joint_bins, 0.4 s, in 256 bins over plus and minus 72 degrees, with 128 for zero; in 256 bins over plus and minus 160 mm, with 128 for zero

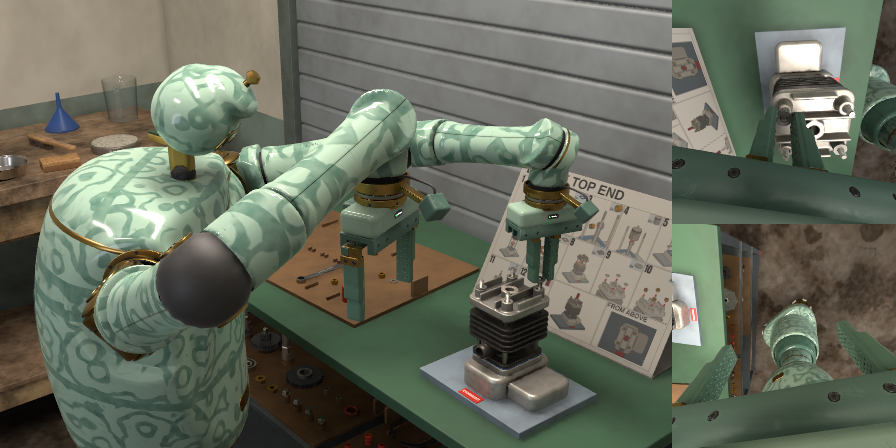R joints 144 49 -99 108 -103 132 -141, 400 -231 345, 0 0 -100, -44 -90 0, 110. L joints 113 6 -96 42 143 -120 13, 633 98 219, 0 0 -100, -90 -43 0, 17. Torso joints 283. Base. Camera 470 -1203 833, -12 92 -38, 99 12 -3

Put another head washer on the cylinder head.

128 128 128 128 128 128 128 255 126 129 128 130 126 130 128 30 128 128 128 128
